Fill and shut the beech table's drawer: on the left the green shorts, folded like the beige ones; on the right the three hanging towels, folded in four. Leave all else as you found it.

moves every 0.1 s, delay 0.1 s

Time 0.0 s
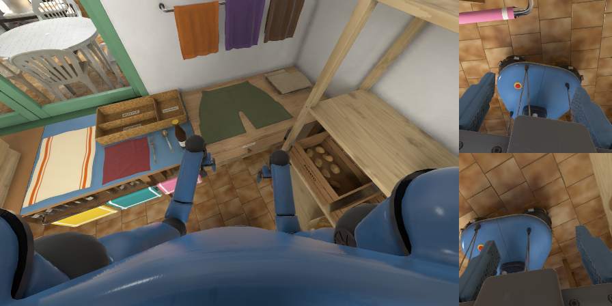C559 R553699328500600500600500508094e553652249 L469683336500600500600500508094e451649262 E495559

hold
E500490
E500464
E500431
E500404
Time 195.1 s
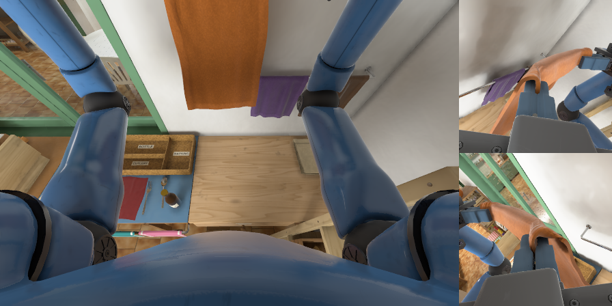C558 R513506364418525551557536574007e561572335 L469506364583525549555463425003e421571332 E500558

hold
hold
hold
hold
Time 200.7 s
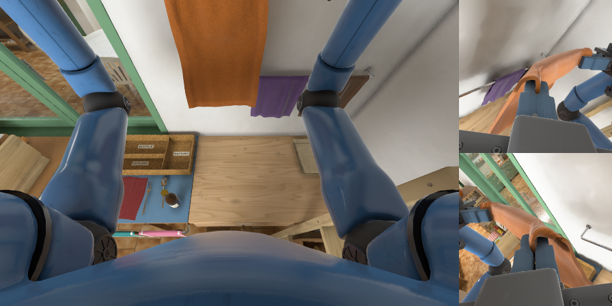C558 R513506364418525551557536574007e561572335 L469506364583525549555463425003e421571332 E500558

R502509497499500500500 L501510497
R503515496498500500500 L502516497499499500500
R503521495498500499500 L502521496498499501500
R504526495498500499500 L502526495497500501500
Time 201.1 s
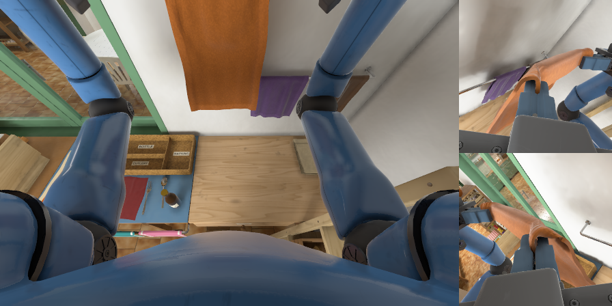C558 R514512363418526551557538573007e562575334 L469512363583525550556463426003e421576331 E500558

R505529494498500500500 L503529494497500500500
R505530494497501500500 L503530493497500500500
R504530494497501499500 L503530493497499501500
R504530493498500499500 L503530493
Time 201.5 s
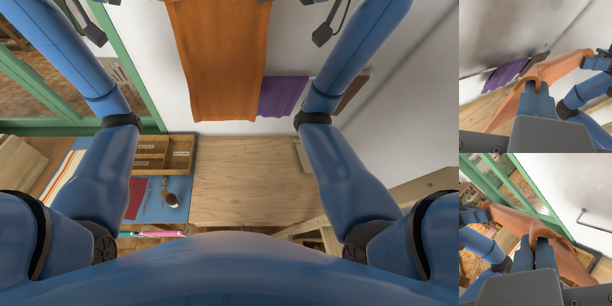C558 R515523361418527551558540571007e563587331 L470523361583527549556460428003e422587329 E500558

R505530493497500500500 L503530493498500501500
R505530493497501500500 L503530493497500501500
R505531493497501499500 L502530493497499501500
R505530493497500499500 L502530493497499500500
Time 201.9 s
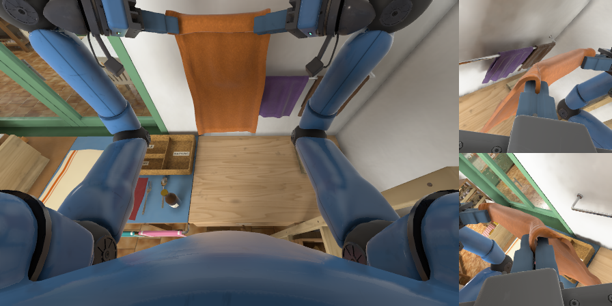C558 R517537358419530550558543569007e564599327 L472537358582530549557458430003e425599325 E500558

R505530494497500499500 L502530494497500500500
R505530494498501499500 L502530494497499501500
R505530493498501499500 L502530494
R505530493498501499500 L502530493498499501500
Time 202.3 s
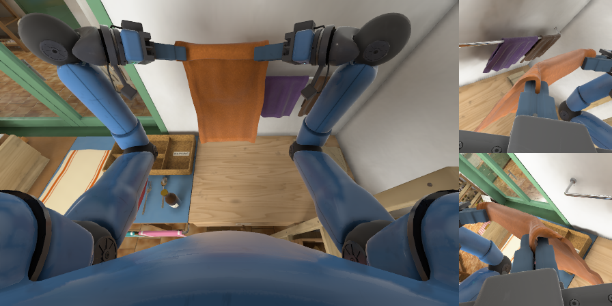C558 R519552355420533550560545567007e565611320 L473552355581533548558455432003e428611319 E500558

R506530493499502499500 L502530492498498502500
R506530492499502499500 L503531492
R507529492 L503531492499498501500
R507529492499501499500 L502530492498498501500
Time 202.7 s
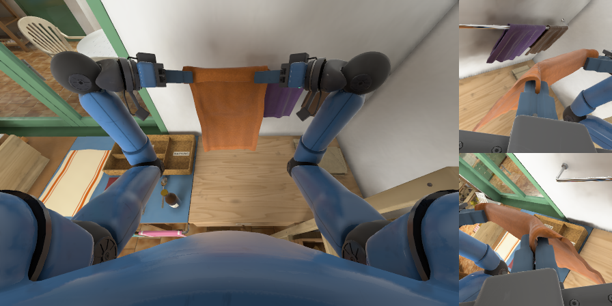C558 R521566352421535550561545565007e565623311 L475566352580535549560455434003e431622311 E500558

R506530492498502498500 L502530492498498502500
R506531493 L502530493
R507530493499502499500 L502530493499498502500
R507530493499502499500 L502530493498498502500
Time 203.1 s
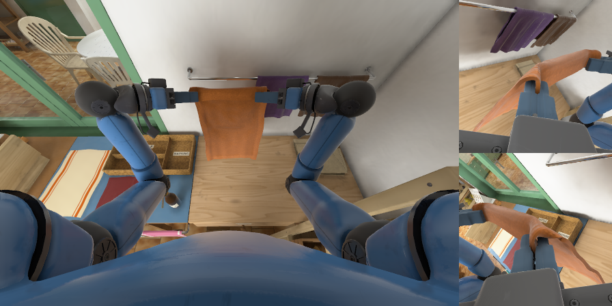C558 R523579348422537551563546563007e565633299 L477579349578537550562455436003e435633300 E500558

R506530493499502498500 L501530493498498501500
R506530495499502498500 L500531495499498501500
R505530496499502499500 L500531496499498502500
R505531497498503499500 L500530497499498502500
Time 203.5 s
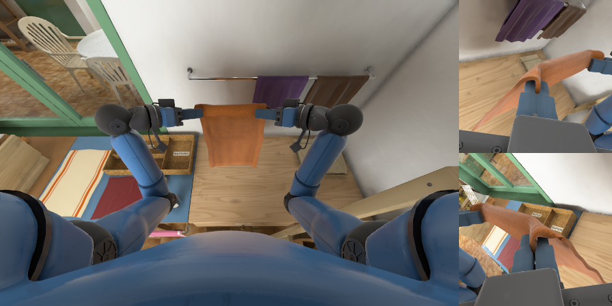C558 R524593346424539552565545561007e563642286 L478593346577539551564454438003e439642286 E500558

R504531498498503498500 L499531498498498502500
R504531500497502498500 L498531500497497502500
R504531501496502498500 L498532501495497502500
R504532504495503498500 L498533503494497502500
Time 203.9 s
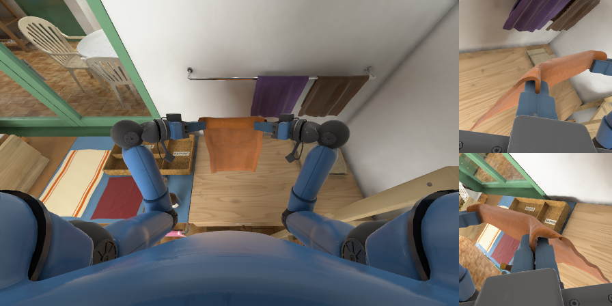C558 R525606345426543552567547558007e560648272 L479606345575542551566454441003e442648273 E500558

R504533505493503498500 L498533505494497502500
R505532507493502498500 L499532507493498502500
R506531508494502498500 L499531508493498502500
R506530510493503499500 L499530510493498502500
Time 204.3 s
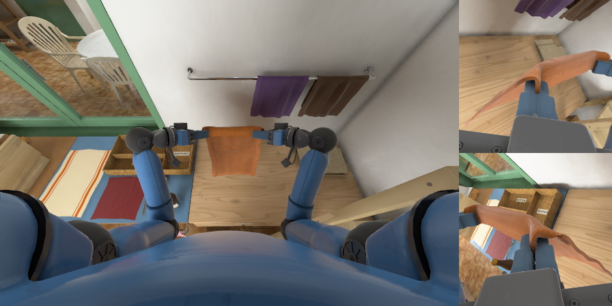C558 R526621347428549549569550552007e558650265 L480621347573549548568449447003e444650265 E500558

R505528511492502499500 L499528511493498501500
R505526514492501499500 L498527514492498501500
R504525518492501499500 L497526518491498501500
R503524522491502499500 L496525522491499501500
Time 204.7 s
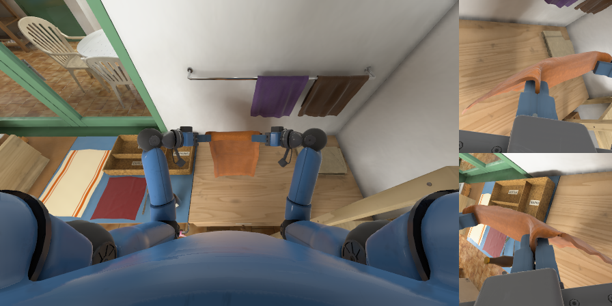C558 R527633352429555544570555545007e558650264 L481633352572554543570445454003e445650264 E500558

R503523524491502499500 L496524524491499501500
R503523525492501499500 L496523524491499501500
R503522524492501499500 L496522524492499501500
R504521523492501499500 L497521524492499501500
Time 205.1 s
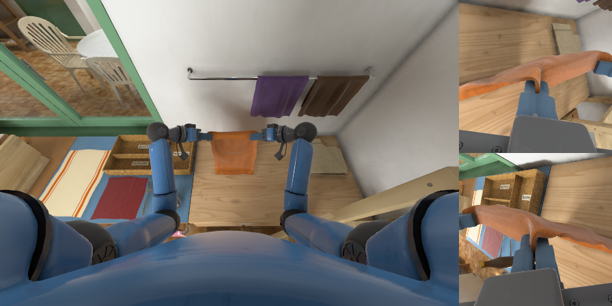C558 R527644362429560537570560537007e559648270 L481644362572560535570439462003e445648271 E500558

R504521523492501499500 L497521523492499501500
R504520523493501499500 L497520523493499501500
R503520524493501500500 L496520524493499501500
R503520525493502500500 L496520524493498501500
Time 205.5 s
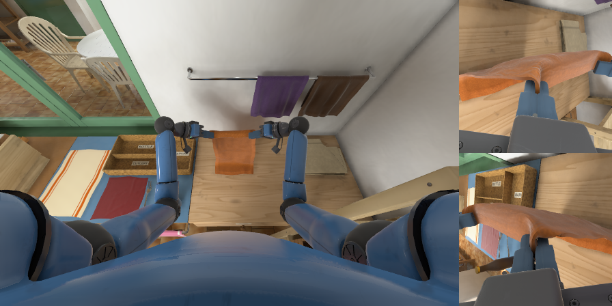C558 R527652370429564530570564531007e559645279 L481652371572563529570436468003e444645280 E500558

R504519525493502499500 L497520524493498501500
R504519524493501498500 L497520524493499501500
R504520524494501498500 L497520524493499502500
R504520524495501498500 L497520524494499503500
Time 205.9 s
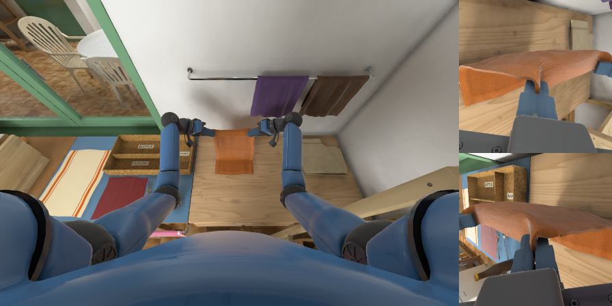C558 R527661380429567523570567524007e560640289 L481661381572566522570433475003e444640290 E500558

R504520524496502498500 L496520524496499503500
R504520523496502497500 L496520524496498503500
R504520523496501497500 L497520523496498503500
R504518522497501497500 L496518521497499503500
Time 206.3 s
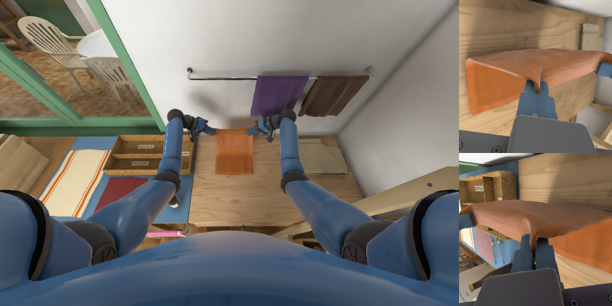C558 R527672391431570518572567518007e560633299 L481672392569570517572433482003e444633300 E500558

R503515519497502497500 L496516518497499503500
R503511514 L496512514
R504507510499501498500 L496507510499499502500
R504503505 L496502505
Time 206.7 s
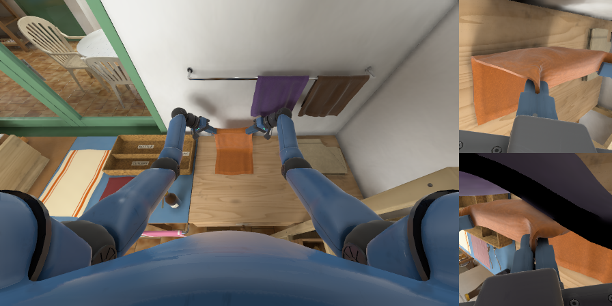C558 R527679398432572516573566515007e560625309 L481679398568572515573434484003e444625310 E500558

L497499502499499501500
hold
L496499501500499501500
hold
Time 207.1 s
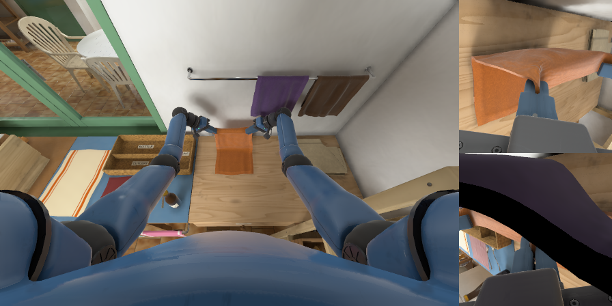C558 R528679399433572515574566514007e561623311 L481679399568572514574434485003e444623312 E500558

R503500502 L496500501
R503503502499501499500 L497503502
R503507501498501499500 L498508501498499501500
R503512501498501499500 L500512501497499501500
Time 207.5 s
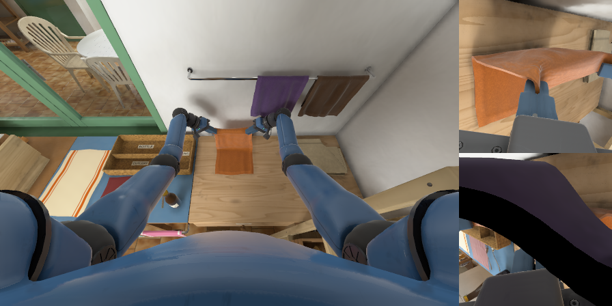C558 R528681399433572515574566513007e561622312 L482681399568572514574434485003e445623312 E500558

R503515500498501499500 L500515500497500501500
R503516496497500499500 L501516496497500501500
R503516492497500499500 L501516491497499501500
R503515485497501498500 L499515484497499502500
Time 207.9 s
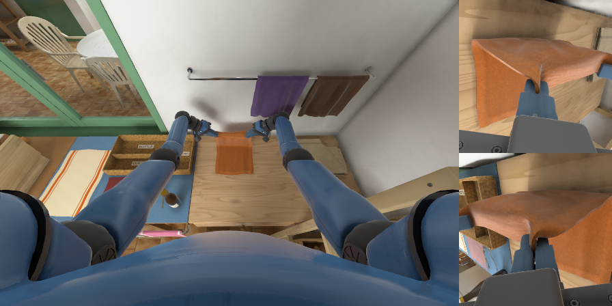C558 R528687398433573512574566511007e561618315 L482686398567573511574434488003e445618316 E500558

R502514479497501498500 L499514479497500501500
R502513477497501499500 L499513477497500501500
R503514478497500499500 L498514478497499501500
R503515481498500498500 L499515480497499502500
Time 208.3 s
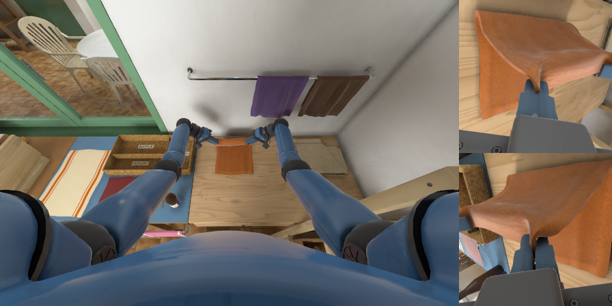C558 R528694389434575509575566507007e560626308 L483694389566575508575435491003e446626309 E500558

R502515483498501498500 L499515482
R502515483498501498500 L499515483498500502500
R502515483 L499516483
R502515483499500498500 L499515483499499502500
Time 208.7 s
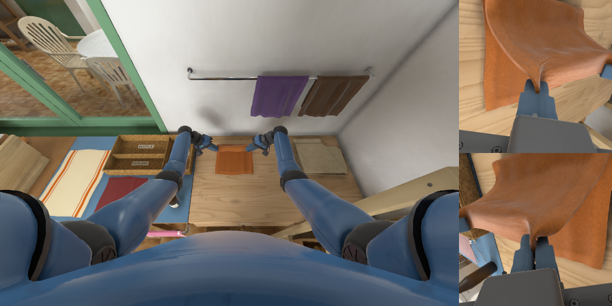C558 R528700381436576507576564505007e560632301 L483700382565576506576436493003e446633301 E500558

R503515483498500498500 L499515483499499502500
R503515483499501498500 L499516483499500502500
R502516484500501498500 L499517484499500502500
R502517484500500497500 L499517485499499503500
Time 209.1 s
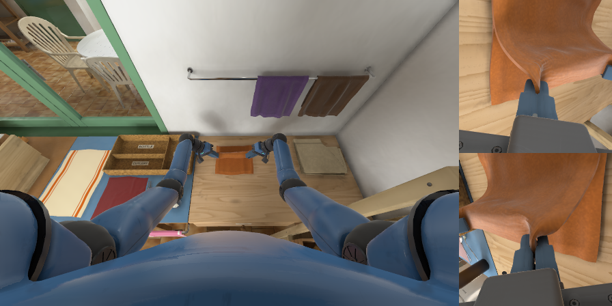C558 R529708373437578506578563504007e559637295 L483708373563578505578437494003e447637295 E500558

R502517485500500497500 L499517484500499503500
R502517485 L499517485
R502517486500501498500 L499517486500500502500
R502516488 L499516488500500503500
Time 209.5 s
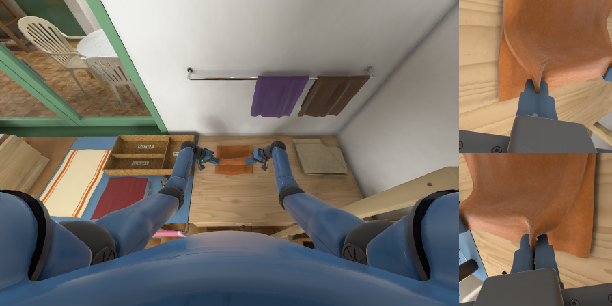C558 R529716366439579506579561504007e558641288 L484716366561579505579439495003e447641289 E500558

R502513492500500498500 L498513491
R502510494500500498500 L498510493
R502506496 L498507497
R502503499 L498503499
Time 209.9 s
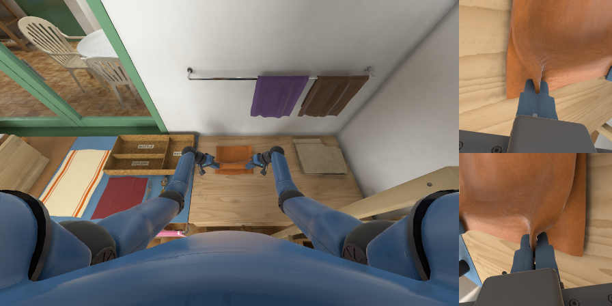C558 R529721362441580506580559504007e558642286 L484721362560580505580441494003e447642286 E500558

hold
hold
hold
R502503497499500499500 L499503497498499501500
R502508493498500499500 L499508493497499501500
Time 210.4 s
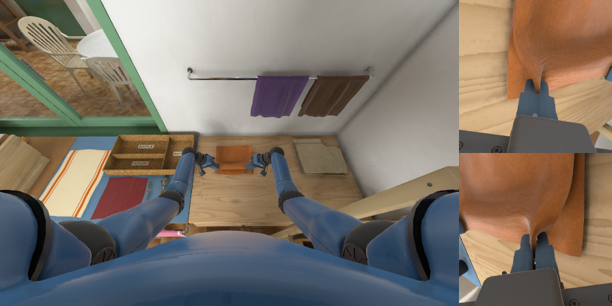C558 R529722361441580506581559504007e558642285 L484722362560580505580441495003e447643286 E500558

R502510492498501499500 L499510492498500501500
R502509493498501499500 L499509493498500501500
R502506495 L499507495
R502503498499500500505 L499504498499499501510
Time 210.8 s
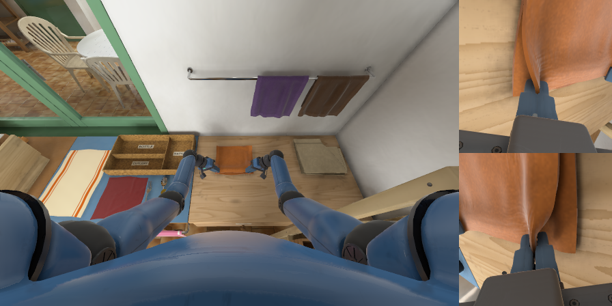C558 R529727357441581503581559502007e558643285 L484726358559581502581441497003e448643286 E500558

R502501500 L498501499500500501509
L498500500
hold
hold
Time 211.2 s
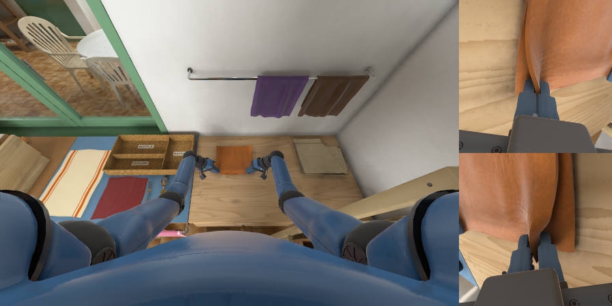C558 R530727357441581503581559501012e558642285 L484727357559581502581441497005e448643285 E500558

hold
R500499500501500499510 L500499500500500500510
R499499500 L501499500
R498499500500500500500 L502498500500499500512
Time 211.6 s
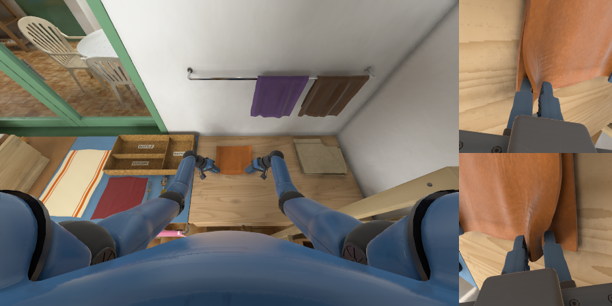C558 R530727357442581503581558502022e558643285 L484727358559581502581442497012e448643285 E500558

R497498500 L503497500
R496496500 L504497500
R499494499 L501495499
R502492499500500500503 L498492499
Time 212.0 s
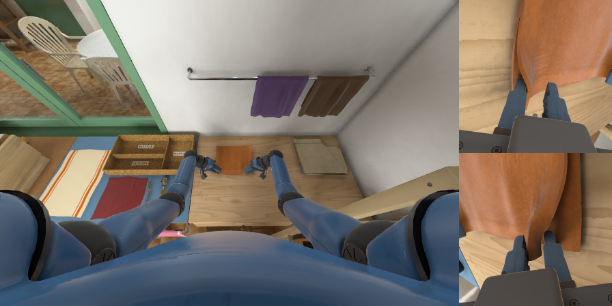C558 R529726357442581503581558502022e558643284 L485726358558581503581442498024e448643284 E500558

R507491499 L493490500
R510489499 L490488500
R513487499 L487488499
R515486499500500500497 L485487499
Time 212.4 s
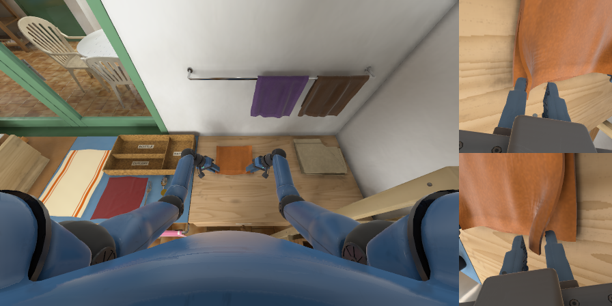C558 R532721357442581503581558502025e558644282 L481721358558581503581442498024e447644282 E500558

R516485499 L484484500
R516483499 L483482500
R513482500 L487482499
R508483500 L492483499
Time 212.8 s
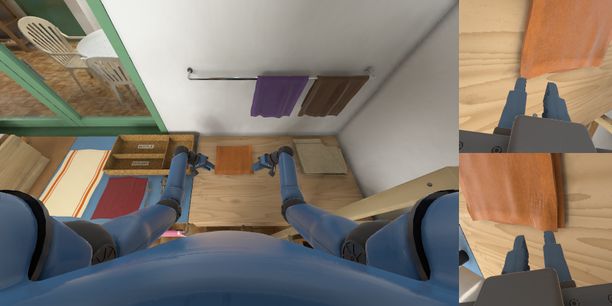C558 R539714357442581504581558502022e560645279 L474714357558581503581442498024e445645279 E500558

R504490500 L497490500
R501497500 L499497500
hold
R500500500500500500503
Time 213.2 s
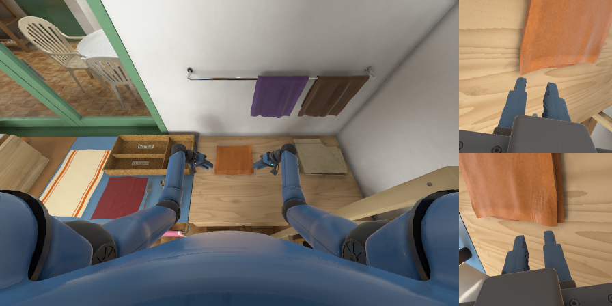C558 R541711357442581503581558502022e561645278 L473711357558581503581442498024e444646278 E500558

hold
hold
L501498501501500501500
R501500501502501499503 L503498503502500502504
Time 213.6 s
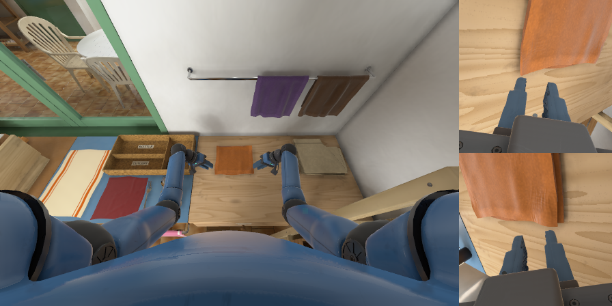C558 R541711357442581503581558502025e561645278 L473711357558581503581442498024e444646278 E500558

R502500502504502498500 L505498505504499504500
R503500503505502497503 L507497506505499506508
R503500503505502496500 L509496508506499508500
R503500503506502496504 L511496510507498508503
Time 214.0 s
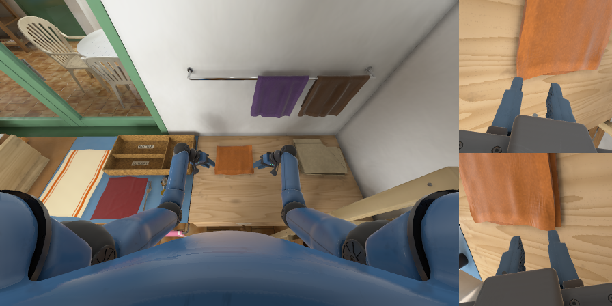C558 R542711358445583510583555503031e560646275 L475709360552585509585448495032e446647276 E500558

R502500503507503496500 L513496511508498508500
R502500503507503496503 L513497511508498509504
R502501503507503496500 L514498511507498509500
R502501503507503496504 L515498511507498508503
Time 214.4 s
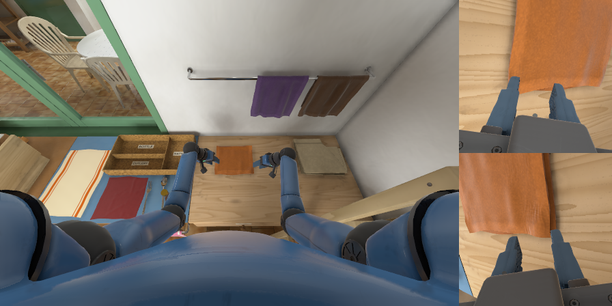C558 R543711359451585520587550505038e559648270 L481708365540589520592461492039e449647274 E500558

R501501502506502496500 L516498512507498508500
R501500501506502496503 L516499511507499508504
R502500502507503496500 L517500512507499509500
R501500501507503495504 L517500512507498509503
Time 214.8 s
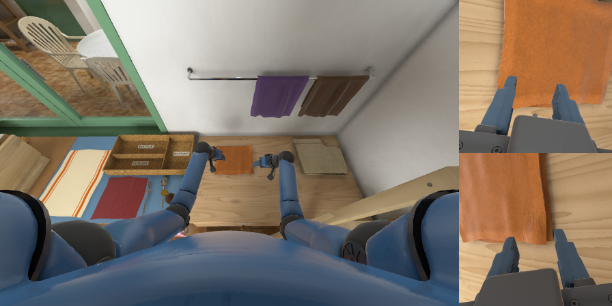C558 R543711360456585529590544506045e558650265 L487708369530591529595472491046e453647274 E500558

R500500501508502495500 L519499513508499508500
R500501501510501495504 L520500512508501507504
R500501500510501495500 L522501513508501507500
R499501499510501495503 L524502514508501508503
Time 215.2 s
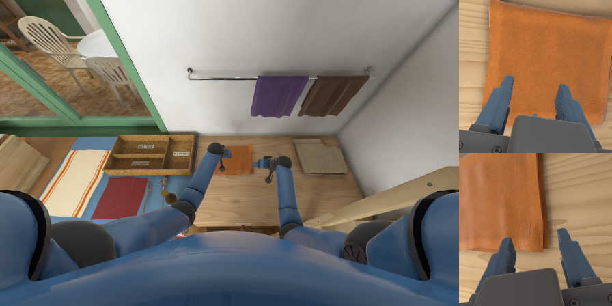C558 R544712361465583543593535508053e556651258 L497708376517590541598487489053e458646277 E500558

R498501498510501495500 L525503513507502508500
R498502498510501494503 L526503513507501508503
R498502498509501495500 L524504513507501507500
R498502497508501496500 L521504511506501506500
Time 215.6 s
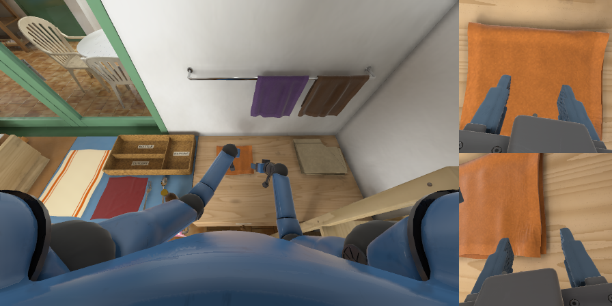C558 R543712360471579554596527511059e555652250 L507709381508586550599499487059e466642282 E500558

R498501498506500497500 L516503508504501504500
R498500499504500498500 L512501506503500503500
hold
R500500499
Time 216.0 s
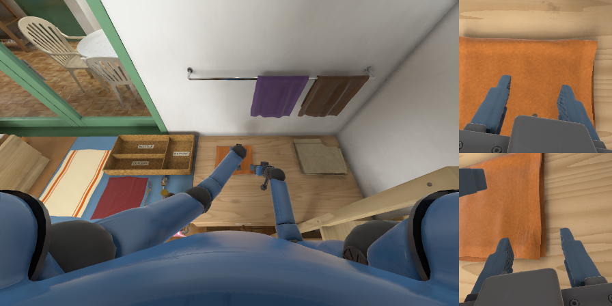C558 R542713359476575561597521513059e555652245 L515711385502583556599507486059e473637287 E500558

hold
L500500500
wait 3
L500499500
hold
Re500505498 Le498507497
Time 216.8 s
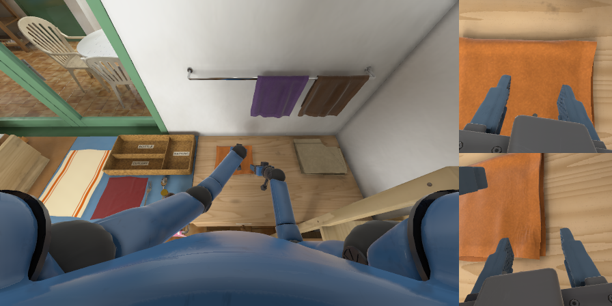C558 R542713359476575561597521513059e555652245 L515711385502583556599507486059e473637288 E500558

Re500509498 Le497512496
Re500510497 Le497513496
Re500510498 Le498512497
R500499500e500511498 L500499500e498514497
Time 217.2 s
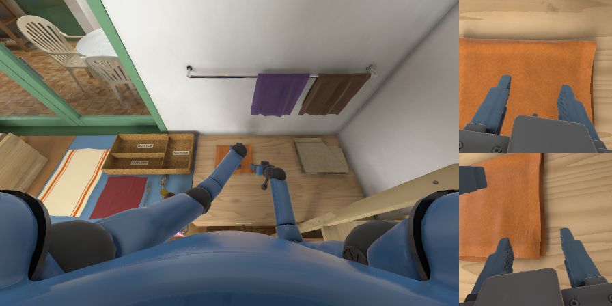C558 R542710359476575561597521513059e555652244 L515708385502583556599507486059e473638287 E500558

Re500513498 Le498516496
Re500515498 Le498517497
Re500516498 Le498519497
Re500518499 Le498520497
